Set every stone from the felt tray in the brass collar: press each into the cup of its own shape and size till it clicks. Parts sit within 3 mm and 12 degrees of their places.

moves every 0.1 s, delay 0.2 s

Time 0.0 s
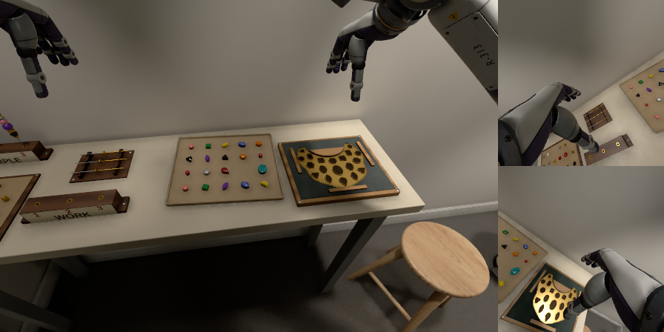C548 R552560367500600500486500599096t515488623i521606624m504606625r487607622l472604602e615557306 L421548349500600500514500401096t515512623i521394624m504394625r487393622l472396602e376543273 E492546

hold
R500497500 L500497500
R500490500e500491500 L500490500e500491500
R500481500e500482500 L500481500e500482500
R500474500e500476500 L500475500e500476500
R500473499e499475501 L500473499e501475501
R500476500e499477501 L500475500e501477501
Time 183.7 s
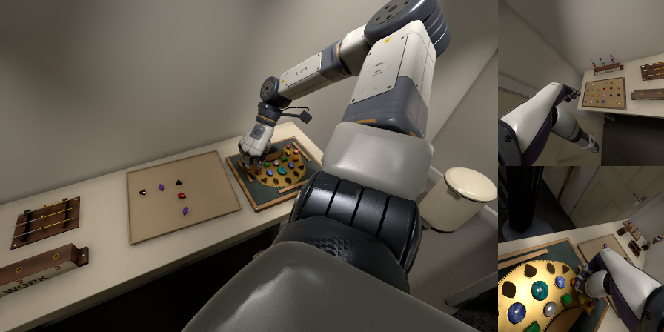C547 R510632376500600500441500419000t515538625i517549625m507544571r490540564l479539557e566533355 L359548240500600500586500449096t515512623i521394624m504394625r487393622l472396602e390544159 E441546

hold
hold
R502505502500500500500i501494498
R501496501t501505498i500501500m500500501r499500500l500499501
R494490497500504500500t501493499i499512501m500500503r499500502l500499503
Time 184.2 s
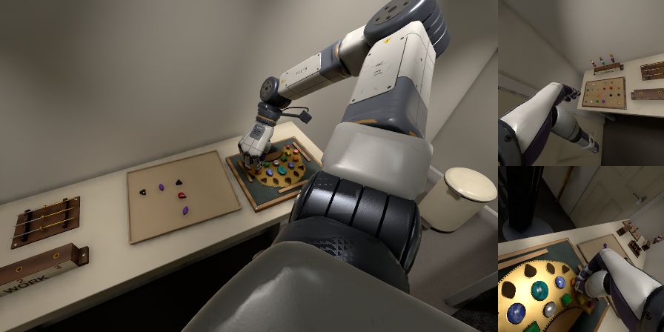C547 R510632376500600500441500419000t515538625i517549625m507544569r491541561l479540555e566533355 L359549240500600500586500449096t515512623i521394624m504394625r487393622l472396602e390544159 E441546

R486486492500509500500t500485500i498519502m500500505r500501503l500499504
R477487484500515500500t500485500i498519501r500501503l500499503
R469492478500519500500i499512499r500500502l500500502
R461497474500524500500
R457499473500528501500r500499501
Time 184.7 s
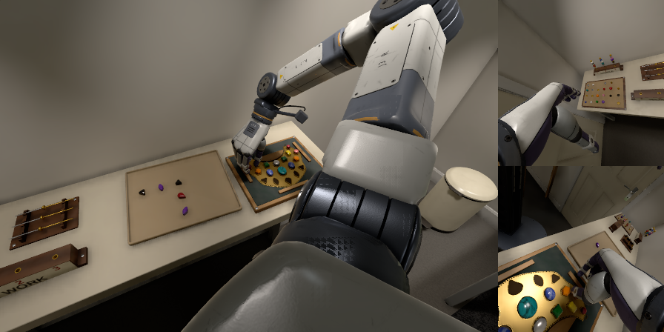C547 R504627371500600500430500429015t515525625i515567627m507544574r490541564l478539559e565527352 L359548240500600500586500449096t515512623i521394624m504394625r487393622l472396602e390543158 E441546

R455500471500530501500
R454500470500530501500
R454499470500529500500
R454500471500529500500
R458504473500526501500
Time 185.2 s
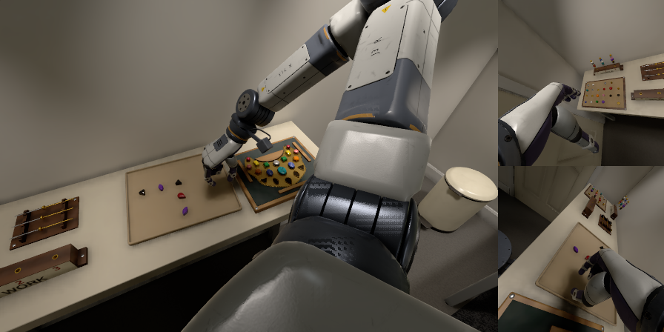C547 R482626357500600500405500469019t515523624i515570625m507544574r490540566l478539560e559520352 L359548240500600500586500449096t515512623i521394624m504394625r487393622l472396602e390543158 E441546

R464508477500523501500
R471509481500519501500
R478509485501515501500
R485508489501510501500
R490507493500506500500
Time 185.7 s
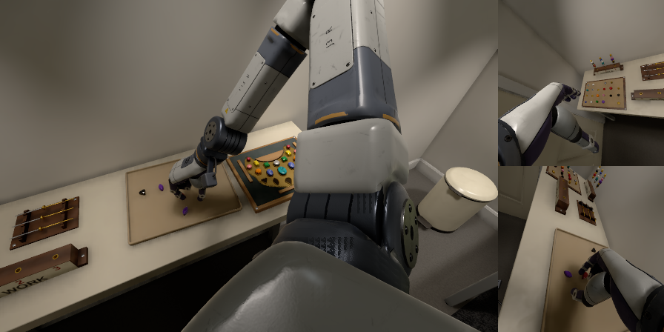C547 R464629345500600499400500509019t515523624i515570625m507544574r490540566l478539560e536514355 L359548240500600500586500449096t515512623i521394624m504394625r487393622l472396602e390543158 E441546

R494506496500503500500
R497504498
hold
R500501500
hold
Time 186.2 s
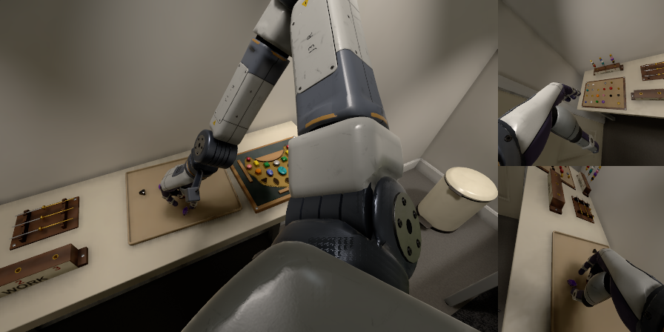C547 R460632342500600500402500517019t515523624i515570625m507544574r490540566l478539560e528517357 L359548240500600500586500449096t515512623i521394624m504394625r487393622l472396602e390543157 E441546

hold
hold
R500507500t500511500i500489500
R500514499500501500500t500503500i500499500l501500499
R500515499t500504500i500497500l501500500
R500511500t500504500i500495500
